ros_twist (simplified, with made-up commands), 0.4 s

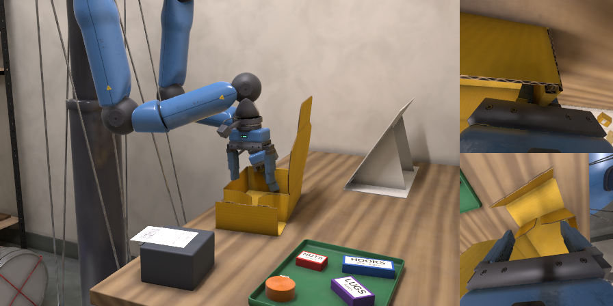R 438 -87 125, 9 2 -100, -98 17 -8, 94. L 412 178 23, 42 12 -90, -11 99 8, 16. Base. Camera 851 -1165 454, -39 89 -23, 91 41 1

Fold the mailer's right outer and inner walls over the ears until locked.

right_twist: {linear: {x: 0.004, y: -0.044, z: 0.006}, angular: {x: 0.07, y: -0.02, z: -0.71}}
right_gripper: {position: 0.094}
left_twist: {linear: {x: 0.000, y: 0.000, z: 0.000}, angular: {x: 0.00, y: 0.00, z: 0.00}}
left_gripper: {position: 0.014}
cmd_vel: {linear: {x: 0.000, y: 0.000}, angular: {z: 0.000}}
